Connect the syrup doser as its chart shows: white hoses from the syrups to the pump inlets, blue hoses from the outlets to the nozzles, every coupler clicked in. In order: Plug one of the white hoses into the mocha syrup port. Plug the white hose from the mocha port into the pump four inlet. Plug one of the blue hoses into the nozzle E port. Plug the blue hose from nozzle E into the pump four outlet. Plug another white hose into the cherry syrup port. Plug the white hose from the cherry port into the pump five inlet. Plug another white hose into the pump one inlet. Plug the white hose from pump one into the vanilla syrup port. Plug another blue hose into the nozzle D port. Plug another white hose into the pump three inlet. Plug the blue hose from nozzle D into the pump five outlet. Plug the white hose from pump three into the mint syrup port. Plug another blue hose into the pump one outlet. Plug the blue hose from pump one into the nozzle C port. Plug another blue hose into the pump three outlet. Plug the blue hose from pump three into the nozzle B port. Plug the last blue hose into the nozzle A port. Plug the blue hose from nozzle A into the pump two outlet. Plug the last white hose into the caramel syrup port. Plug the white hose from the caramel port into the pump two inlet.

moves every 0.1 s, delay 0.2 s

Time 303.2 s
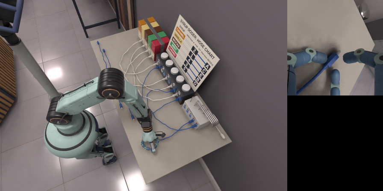C560 R510769303520575437429467438032t500476632i521512633m479512633e465642343

Rt500513501i489494500m510493500
R500505499i489494500
Rt500500499i498499499m501497499
R499504500499500501500t500499497i498499496m502496496
Rt500500497i499499496m502495495
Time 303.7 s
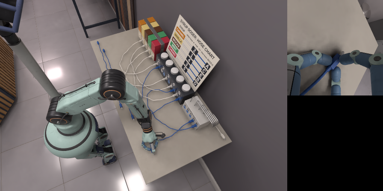C560 R511771303521575438429468438014t500486633i513508633m487510633e466643343

Rt500502499i496497497m504495497
R500502500i497498499m503495498
R499500500
R499495500
R500489500
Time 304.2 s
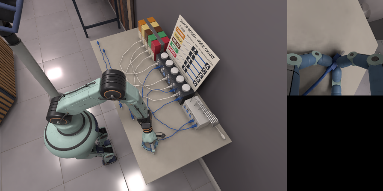C560 R511771303520575437429467438012t500485631i510506629m488510632e466643343

R500483500i502501502m501496499
R500480500t500501500i503502502m500496499
R500479500
R500481500i501501501
R500488500
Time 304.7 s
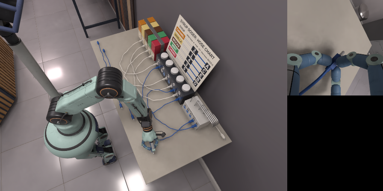C560 R510765303520575437429467438013t500485632i510506630m487509632e462638342

hold
hold
hold
R508496509500498500500i499499499m502498498
R515492517500494500500t500502498m503498498
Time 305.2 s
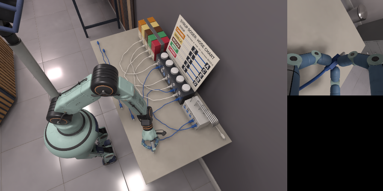C560 R510760303520575437429467438014t500484633i512507631m486508632e459635342

R518490521500489500500t500503498i498499499
R519490521499484499500
R516492519499481499500
R514493516500481500500
R513493515500481500500
